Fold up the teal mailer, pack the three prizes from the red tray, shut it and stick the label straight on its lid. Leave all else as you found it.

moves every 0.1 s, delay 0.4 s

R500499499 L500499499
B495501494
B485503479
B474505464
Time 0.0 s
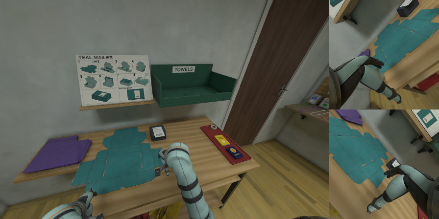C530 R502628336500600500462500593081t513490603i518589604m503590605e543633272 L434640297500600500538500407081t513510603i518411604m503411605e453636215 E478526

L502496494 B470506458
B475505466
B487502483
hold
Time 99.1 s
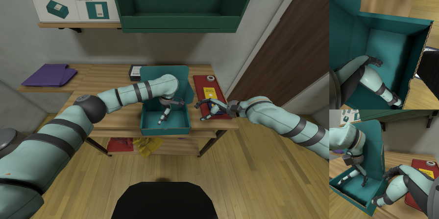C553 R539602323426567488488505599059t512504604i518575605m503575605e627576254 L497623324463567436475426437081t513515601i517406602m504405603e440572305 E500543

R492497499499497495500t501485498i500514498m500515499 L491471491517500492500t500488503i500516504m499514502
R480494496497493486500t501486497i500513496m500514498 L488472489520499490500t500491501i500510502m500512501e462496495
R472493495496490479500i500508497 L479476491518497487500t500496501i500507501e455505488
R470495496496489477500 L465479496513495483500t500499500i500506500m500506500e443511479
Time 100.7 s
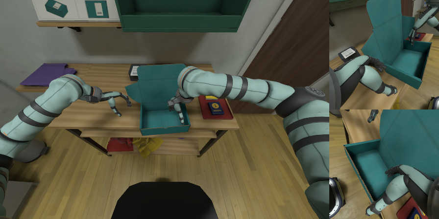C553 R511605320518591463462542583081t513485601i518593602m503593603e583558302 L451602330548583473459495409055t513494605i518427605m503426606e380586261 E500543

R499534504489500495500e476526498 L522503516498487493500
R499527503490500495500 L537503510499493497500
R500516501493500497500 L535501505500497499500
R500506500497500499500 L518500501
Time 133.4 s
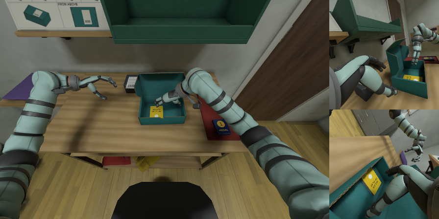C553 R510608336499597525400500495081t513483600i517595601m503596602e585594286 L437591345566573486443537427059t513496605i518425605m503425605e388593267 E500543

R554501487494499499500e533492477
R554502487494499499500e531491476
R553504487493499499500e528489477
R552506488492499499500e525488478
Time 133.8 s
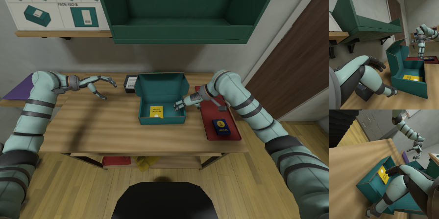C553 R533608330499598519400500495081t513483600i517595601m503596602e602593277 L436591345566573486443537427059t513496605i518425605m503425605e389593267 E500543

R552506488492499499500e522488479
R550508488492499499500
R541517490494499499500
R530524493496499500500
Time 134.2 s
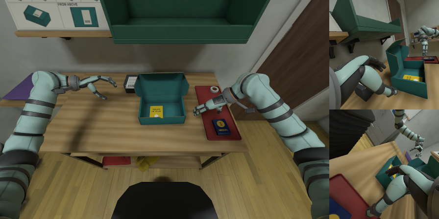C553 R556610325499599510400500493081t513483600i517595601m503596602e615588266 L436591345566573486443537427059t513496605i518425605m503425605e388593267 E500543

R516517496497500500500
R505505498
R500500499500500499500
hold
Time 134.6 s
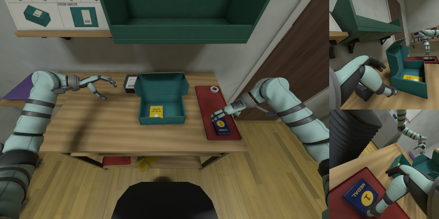C553 R573617320499600501400499491081t513483600i517595601m503596602e620586258 L436591345566573486443537427059t513496605i518425605m503425605e388593267 E500543

R500501499t500502502i500496503m500496502
R502512499500501500500t500504503i500494503m500494503
R504524499500502500500i500494503m500494502
R503527499t500507503i500495502m500494501
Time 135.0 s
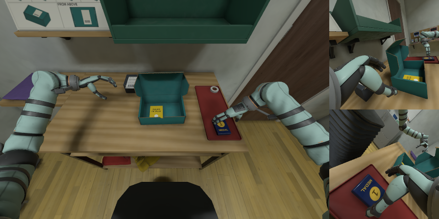C553 R574619320500600500400500491081t513483600i517595601m503596602e620587257 L436591345566573486443537427059t513496605i518425605m503425605e388593267 E500543

R502523499t500507502i500496501m500495500
R501512499t500506502i500496501m500494500
Ri500494500m500494500
Rt500505500i500494500m500494500
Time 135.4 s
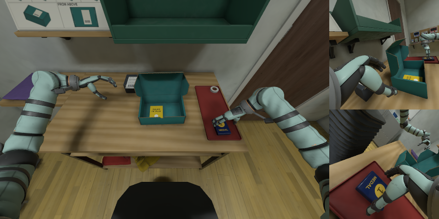C553 R575628320500600500400500493081t513487603i517589604m503589605e618591255 L436591345566573486443537427059t513496605i518425605m503425605e388593267 E500543

Rt500506500i500495500m500494500
Ri500494500m500494500
Rt500505500i500494500m500495500
Rt500501500i501498500m500500501
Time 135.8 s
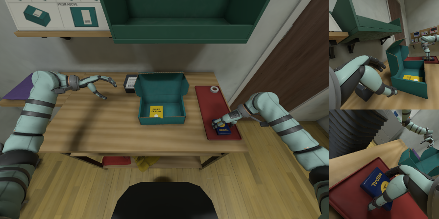C553 R576631320500600500400500493075t513494605i517581605m503582605e618593255 L436591345566573486443537427059t513496605i518425605m503425605e388593267 E500543

Rt500510501i500496501m500498500
Rt500518501i500491501m500495500
Rt501524500i500486500m500492499
hold
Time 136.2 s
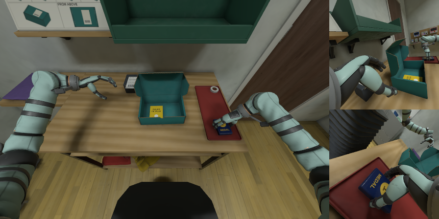C553 R576631320500600500400500493067t513498604i518578605m503578605e618593255 L436591345566573486443537427059t513496605i518425605m503425605e388593267 E500543

Ri500485500m500491500
Ri499486500
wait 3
R499499500
hold
hold
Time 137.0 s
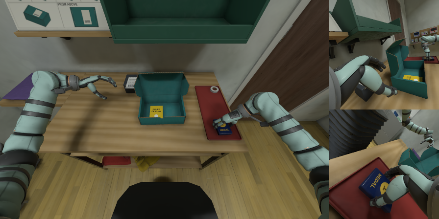C553 R576631320500600500400500493065t513500605i517577605m503577606e618593255 L436591345566573486443537427059t513496605i518425605m503425605e388593267 E500543

hold
R495481500501501500500e501496504
R488465501502501500500e503489509
R475464504503500500500e499490515
R462469507505500501500e492496520
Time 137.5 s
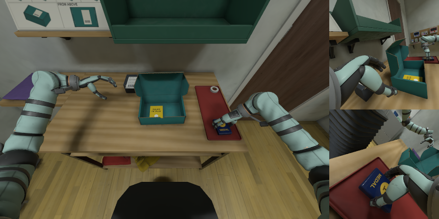C553 R576631320500600500400500493065t513500605i517577605m503577606e617593255 L436591345566573486443537427059t513496605i518425605m503425605e388593267 E500543

R455472509506500501500e486501523
R452474510507501501500
R451478510507501501500
R450481510506500501500
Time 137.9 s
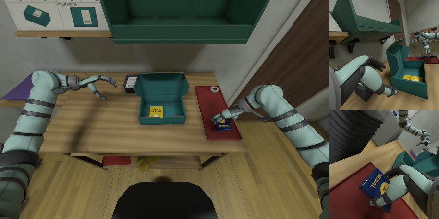C553 R567619322500600504400500494065t513500605i517577605m503577606e617590260 L436591345566573486443537427059t513496605i518425605m503425605e388593267 E500543

R448488511506500501500
R447494511506501501500e464510527
R447498511505501501500e460511525
R446499511505500501500e459508523
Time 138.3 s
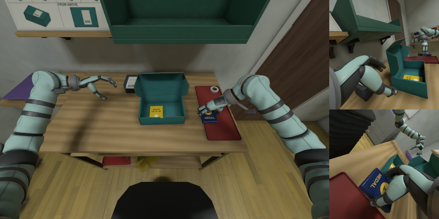C553 R546609327500599513400501495065t513500605i517577605m503577606e609590272 L436591345566573486443537427059t513496605i518425605m503425605e388593267 E500543

R446499511505500501500e457505521
R446499511505500501500e456504519
R446499511505500501500e455502517
R448500511505501501500e455501513
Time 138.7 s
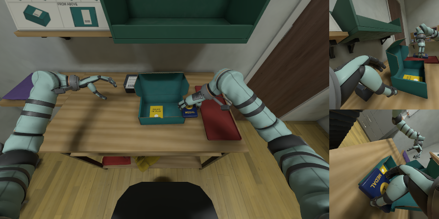C553 R523607333500598521400501495065t513500605i517577605m503577606e593593283 L436591345566573486443537427059t513496605i518425605m503425605e388593267 E500543

R457508510
R468519507500500500500
R483530504492500500500
R495536503485500500500
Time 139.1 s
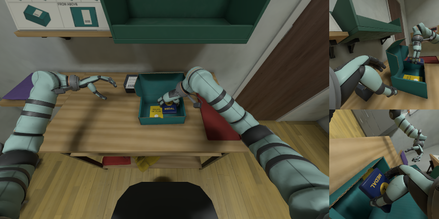C553 R499607339499596527400500496065t513500605i517577605m503577606e574593291 L437591345566573486443537427059t513496605i518425605m503425605e389593267 E500543

R501535503482500500500
R501528502483500500500
R501514500490500500500
R501503498t500523500m501492499
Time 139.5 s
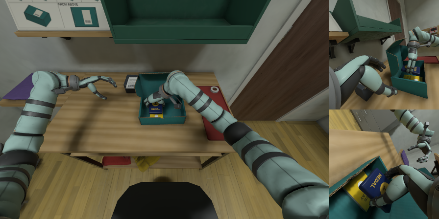C553 R488618342500598520400500496065t513500605i517577605m503577606e564595292 L437592345566573486443537427059t513496605i518425605m503425605e389593267 E500543

hold
hold
hold
hold
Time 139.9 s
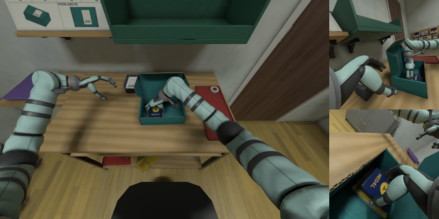C553 R488628342500600499400500496065t513500605i517577605m503577606e560594292 L437592345566573486443537427059t513496605i518425605m503425605e389593266 E500543

R501498500
R502498500
hold
hold
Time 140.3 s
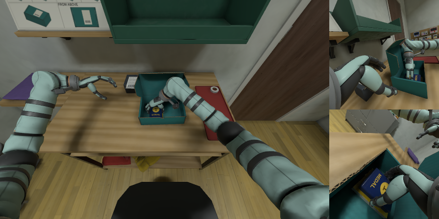C553 R488628342500600500400500496065t513500605i517577605m504577605e559594292 L437592345566573486443537427059t513496605i518425605m503425605e389593267 E500543

hold
Rt500511501i500493501m500496500
R501497499t501500500i500499500m500499500
Rt500499500i500501500m500501500
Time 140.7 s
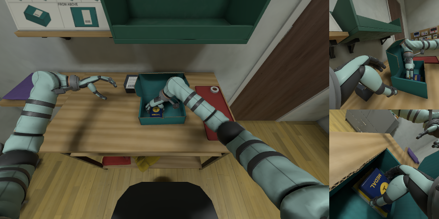C553 R488628342500600500400500496065t513500605i517577605m504577605e560594292 L437592345566573486443537427059t513496605i518425605m503425605e389593267 E500543

R501494498502500500500t500499500i500502500m500502500
R501484497509500500500t500499500i500502500m500503500
R501474496516500501500t500498500i500503500m500503500
R501470495520500501500t500497500i500505500m500505500
R502470495519501501500e511505496
R510470496512503501500e512502498
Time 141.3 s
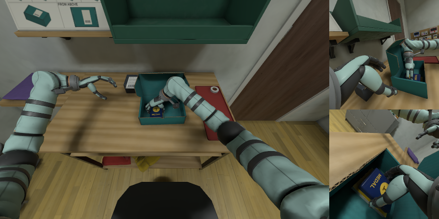C553 R488627342500600503400500496069t513497604i518579605m504579605e562594292 L437592345566573486443537427059t513496605i518425605m503425605e389593267 E500543

R516472496504505502500
R513482497
hold
R501498499
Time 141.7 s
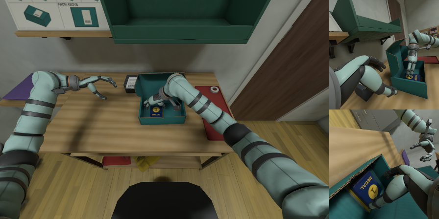C553 R489614341499595530400500497077t513494604i518584605m504584606e568596291 L437591345566573486443537427059t513496605i518425605m503425605e389593267 E500543

hold
hold
hold
hold
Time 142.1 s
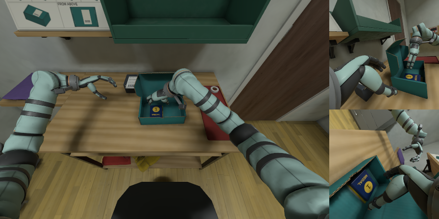C553 R493608341499595531400498501078t513494604i518584605m504584606e571595291 L437591345566573486443537427059t513496605i518425605m503425605e388593267 E500543

L502498499
hold
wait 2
R522498495500508503500t500506500i500494500m500495500
R543498492500515505500t500512500i500489500m500489500
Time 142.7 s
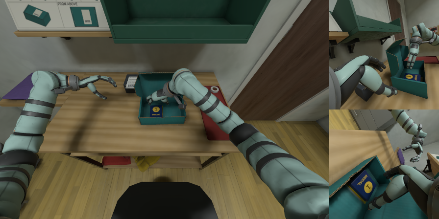C553 R493608341499595531400498501078t513494604i518584605m504584606e571595291 L437591345566573486443537427059t513496605i518425605m503425605e389593267 E500543

R552498490500517506500t500511500i500489500m500489500
R553499489499517506500t500511500i500489500m500489500e538514470
R552500490499518505500t500512500i500489500m500488500e535513468
R552500491499518505500t500512500i500489500m500488500e534509466
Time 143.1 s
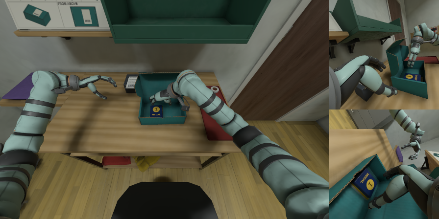C553 R502608339499595531401495512066t513500605i518578606m504579606e579597286 L437591345567573486443537427059t513496605i518425605m503425605e389593267 E500543

R552500490500517505500t500501500i500499500m500499500e532507464
R552500491500517505500t500508499i500495499m500497499e529506464
R549500499499518505500t500502500i500496500m500496500e522504470
R544500508499518505500t500504500i500496500m500495500
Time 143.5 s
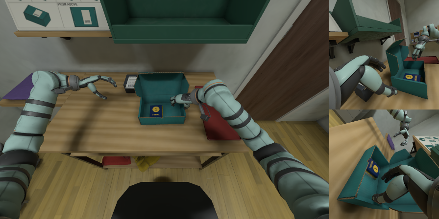C553 R524608335498595531408486538038t513514605i518564606m504565606e595603272 L437591345566573486443537427059t513496605i518425605m503425605e389593267 E500543

R537500523500517505500t500506499i500495500m500497500
R531501536500516505500t500501500i500499500 L500499499
R529501542500516504500i500501500
R528500543500516504500e487500516
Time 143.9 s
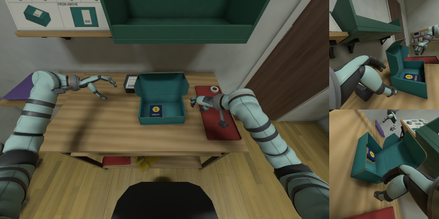C553 R544609335498595531423479560030t513518605i518560605m504561605e605605259 L437591345566573486443537427059t513496605i518425605m503425605e388593267 E500543

R528499543501516505500
R527500543501517505500
R527500543501517504500
R527500543501516504500
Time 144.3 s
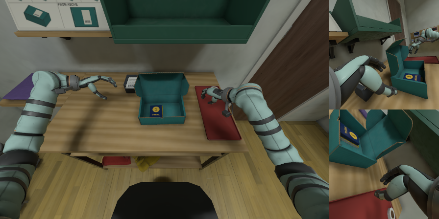C553 R558610352498595530441475577027t513520605i518559605m504560605e603604263 L437592345566573486443537427059t513496605i518425605m503425605e389593267 E500543

R528500543500516505500
R528500543500516505500
R527500543501517504500
R525501541501516504500
